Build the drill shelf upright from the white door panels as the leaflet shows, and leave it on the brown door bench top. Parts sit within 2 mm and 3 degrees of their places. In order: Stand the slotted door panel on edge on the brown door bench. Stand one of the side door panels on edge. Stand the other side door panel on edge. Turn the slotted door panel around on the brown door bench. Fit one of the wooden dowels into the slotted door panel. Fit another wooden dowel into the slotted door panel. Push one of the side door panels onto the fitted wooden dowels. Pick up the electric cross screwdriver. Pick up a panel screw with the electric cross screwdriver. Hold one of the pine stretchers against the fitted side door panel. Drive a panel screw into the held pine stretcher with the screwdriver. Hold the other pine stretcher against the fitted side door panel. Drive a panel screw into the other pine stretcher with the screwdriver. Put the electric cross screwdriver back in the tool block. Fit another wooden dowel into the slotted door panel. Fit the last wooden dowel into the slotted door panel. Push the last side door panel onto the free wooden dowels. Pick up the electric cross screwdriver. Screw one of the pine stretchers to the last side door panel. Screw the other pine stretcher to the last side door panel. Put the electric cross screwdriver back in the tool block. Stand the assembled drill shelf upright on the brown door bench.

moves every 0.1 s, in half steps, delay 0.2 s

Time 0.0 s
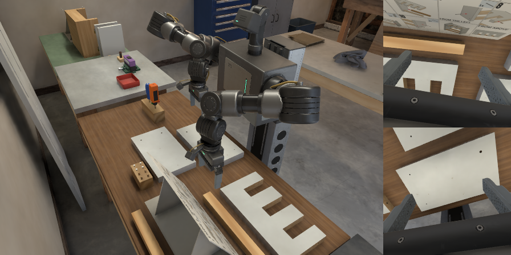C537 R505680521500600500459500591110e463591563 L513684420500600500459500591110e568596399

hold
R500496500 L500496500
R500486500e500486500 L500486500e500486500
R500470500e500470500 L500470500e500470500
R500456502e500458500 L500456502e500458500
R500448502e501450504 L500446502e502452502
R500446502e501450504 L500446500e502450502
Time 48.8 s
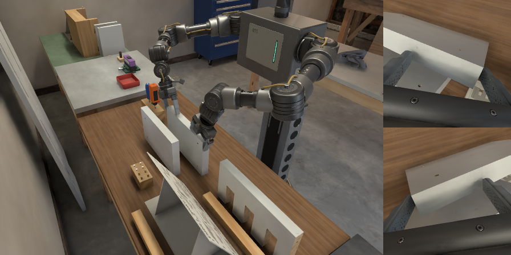C537 R474691535522591464546458422110e467621620 L505692484479591537547543423110e572613431

R499502506e500500522 L505502495
R494502511e500500522 L508502490e520500488
R492500514 L510500488
R494496509 L506496489
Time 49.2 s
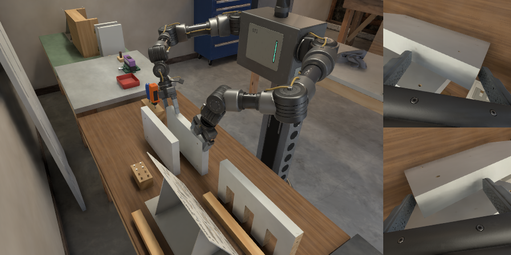C537 R474692536524589461546454424110e467621623 L505692483477589540546546424110e575614429

R497488507 L505488493
R499474504 L503474495
R499454506500502500500 L505456493500502500500
R498440513502504500500 L510442486498506500500
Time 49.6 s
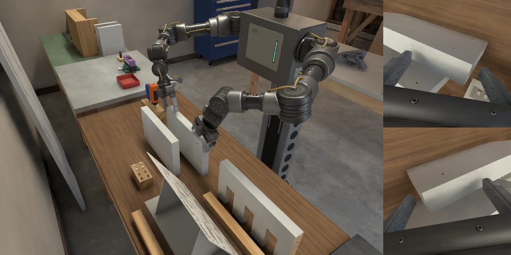C537 R473691538524588460545453424110e467621625 L506691481476588540546547424110e577613428

R497428527506512497500 L521440470494514501500
R494424544509522492500 L535446451492524501500
R494426564512536488500e501442557 L551462425488538502500
R495432580515544485500e507428572 L563476405484548503500
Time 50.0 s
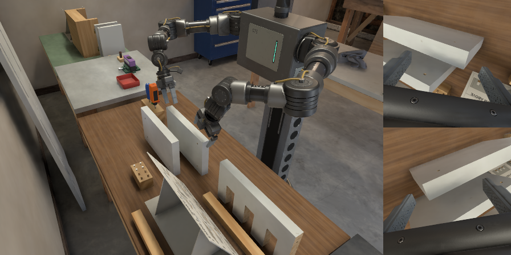C537 R472678542523589460540454421110e466615628 L509680477478589540540545420110e580606426

R497436590519550484500e514426575 L571488393480554504500
R497438592521552482500e520428572 L573490389480556504495
R496444588519548482500e525430567 L572492387480558504500
R496450578517542484500e524444561 L572492385480558504486
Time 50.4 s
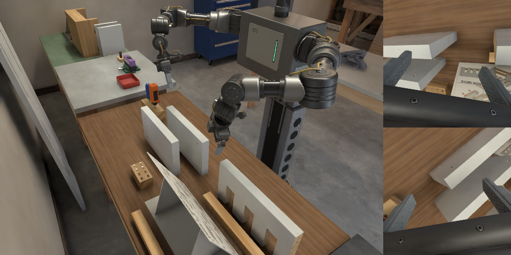C537 R471664558520591463509461408110e468602642 L522675458488593535510536407110e588597421

R497464558514532489500e518462543 L572492387478558504500
R499476539509522492500e515470526 L572492387478556504491
R499488518 L571492383478556502500
R499496506 L572492385478556502492
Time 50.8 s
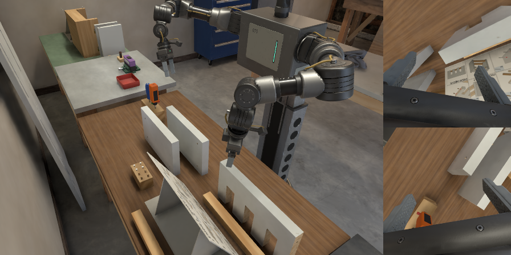C537 R471655572519593467480471406110e473591653 L536673435497597525471523407089e597590419

R498500500502500500500 L571492383478558502500
L570492385480556504500
L563492392480552504500e538480497
L557492404482548503500
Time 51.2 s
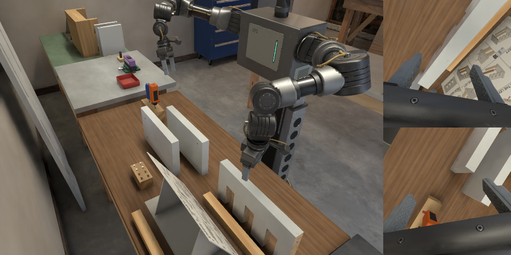C537 R471654574519593468477472407110e474589655 L548672414501599513440511421079e605584418

L542492429486536501500
L528496452490524500497
L512498475494512501497
L502500491498504500497
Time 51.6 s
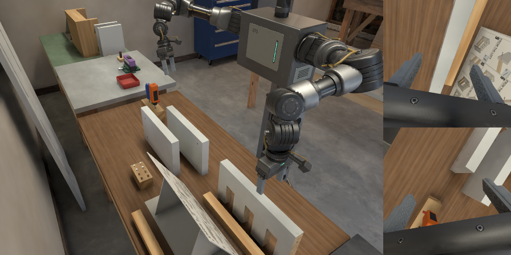C537 R471654573519593468477473407110e474589655 L559670395501600502418502443079e612582417

hold
hold
hold
hold
hold
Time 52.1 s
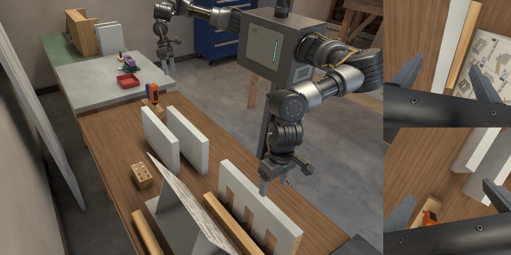C537 R471654574519593468477473407110e474589655 L561670392501600500415501448076e613581417

L496510509
L489522518
L481542530
L473558540498502502500
L470578544e480550494
L473590540e477558494
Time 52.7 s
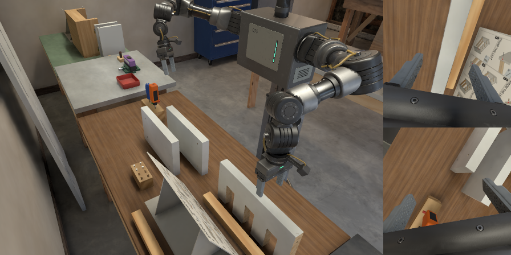C537 R471654574519593468477473407110e474589655 L559674395501600500415501448076e612583416

L483596528e473558497
L489592516e477556498
L495576507e486546499
L498560502
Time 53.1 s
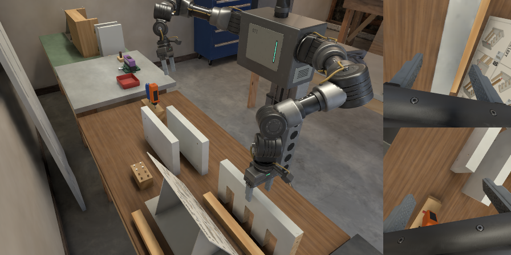C537 R471654574519593468477473407110e474589655 L554691403500600499414500448076e607594416

L502540502
L500522500
hold
L500502500
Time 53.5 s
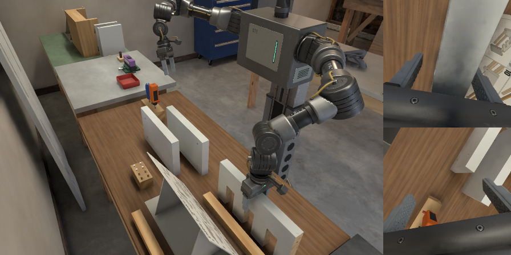C537 R471654573519593468477473407110e474589655 L553704404500600500414500448076e604602416

hold
hold
L502500500500500500460
L500500500500500500460
L500500500500500500460
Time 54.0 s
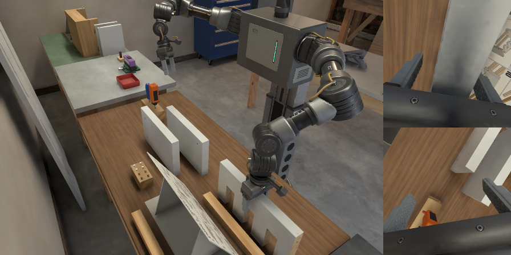C537 R471654574519593468477473407110e474589655 L553705404500600499414499448076e604602416

L500500500500500500460
L500498500500500500460
L502498500500500500465
hold
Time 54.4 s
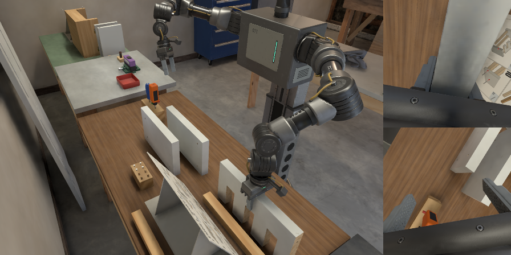C537 R471654574519593468477473407110e474589655 L553706404500600499414500448035e603602416

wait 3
L500494500
L500486500
L500468500
L500446500
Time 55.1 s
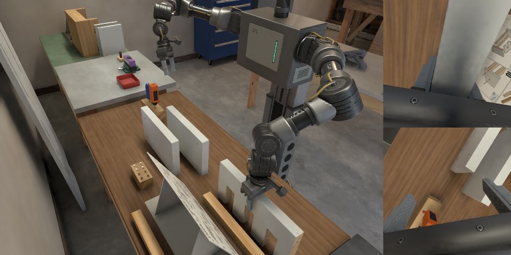C537 R471654573519593468477473407110e474589655 L553706404500600500414500448035e603602416

L496422503
L497404507
L497416507
L499440504
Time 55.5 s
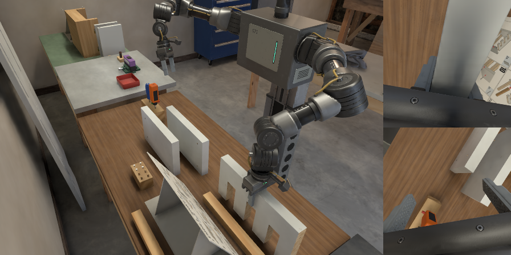C537 R471654573519593468477473407110e474589655 L553697403500600500414500448035e605598415

L500468502
hold
hold
hold
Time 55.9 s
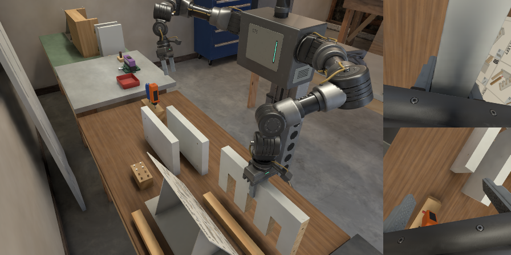C537 R471654573519593468477473407110e474589655 L553688403500600500414500448035e608593416

hold
hold
hold
L501486506
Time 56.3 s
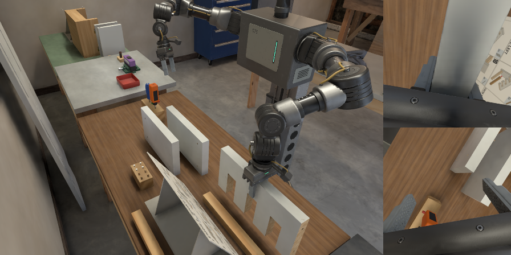C537 R471654573519593468477473407110e474589655 L553688403500600500414500448035e607593416

L501484508
hold
hold
hold
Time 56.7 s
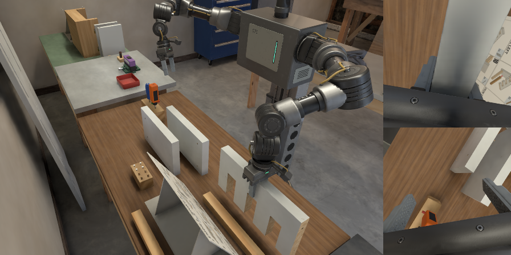C537 R471654573519593468477473407110e474589655 L553688404500600500414500448035e608592416

hold
L498488511500494500500
L496488523500484500500
L492488542500472500500
L488488555500464500500
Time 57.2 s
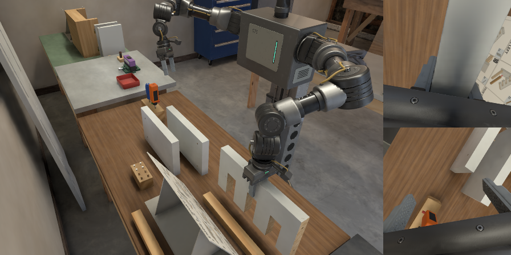C537 R471654573519593468477473407110e474589655 L553688404500600500415500447035e608592416

L484488568502456502500
L482488575502450502500
L482490579502448502500e477502506
L482492579500448502500e475500507
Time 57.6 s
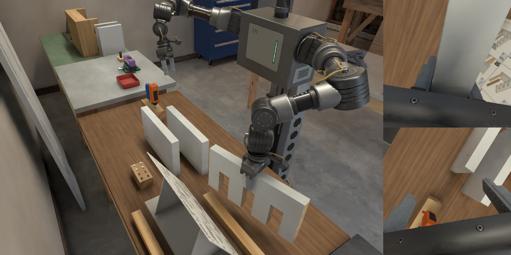C537 R471654573519593468477473407110e474589655 L550688414500600499432499426035e606594416

L483490581500448502500e473504507
L483490581500446500500e463504511
L482490579502448500500e463498511
L482492577502446502500e462498513
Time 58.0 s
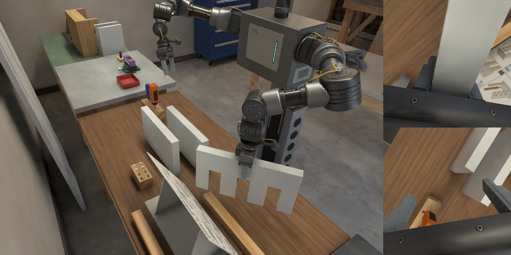C537 R471654573519593468477473407110e474589655 L547689429500600499468499405035e601595417

L482490579500446502500
R503500504 L484492578500448500500
L485490580502446500500e444488527
L480490579502446500500e442480529
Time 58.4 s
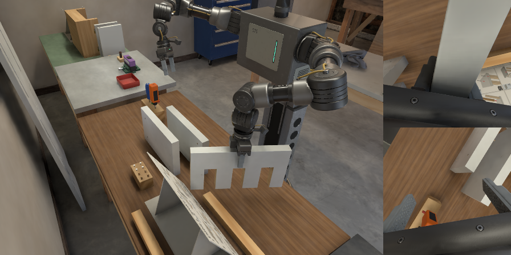C537 R471654573519593468477473407110e474589655 L543690444499600500509500400035e593596419

L482490577500448500500e443486531
L482490577500448500500
L482492579500446500500
L484492578502446500500
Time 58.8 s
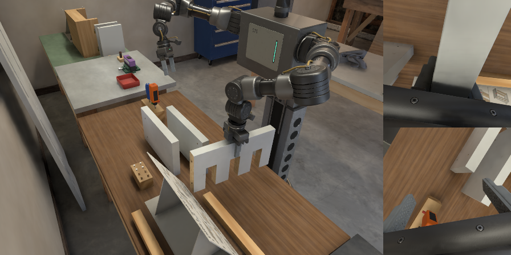C537 R471655573519593468477473407110e474589655 L540690460500600500548500412035e582595425

L484492578502448500500e441486544
L482490577500448500500e438476550
L482490577500446500500e441486552
L482490579500446500500e444498549
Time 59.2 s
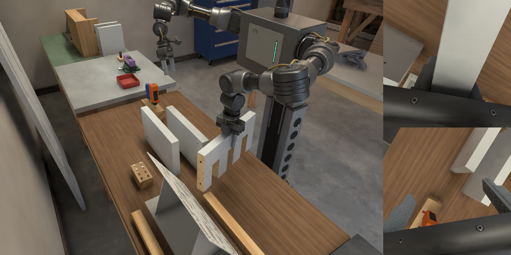C537 R471654573519593468477473407110e474589655 L536691475500600500579500439035e571597432

L482492579502446500500e448504548
L482492579502448500500e449502552
L484492576502448500500e450486560
L482490577500446502500e453482562
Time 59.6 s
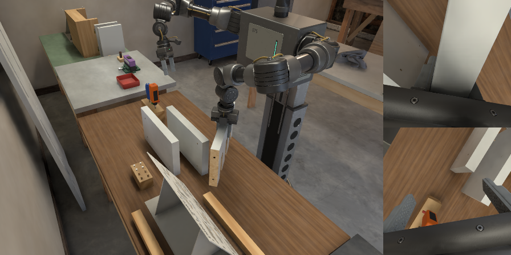C537 R470654573519593468477473407110e474588655 L532691490500600500597500477035e559596443

L484490576500446502500e457490561
L484492576500448500500
L485492570502452500500
L487492561502458500500
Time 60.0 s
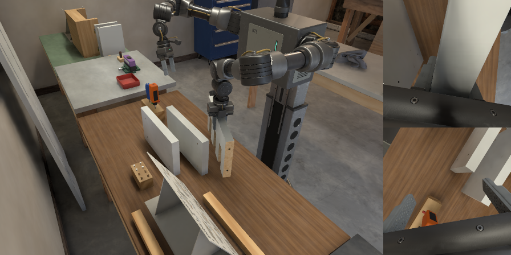C537 R471655573519593468477473407110e474589655 L529692504500600500599500513035e549596455

L492490546502470502500
L496490531500480500500
L499488514500492500500
hold
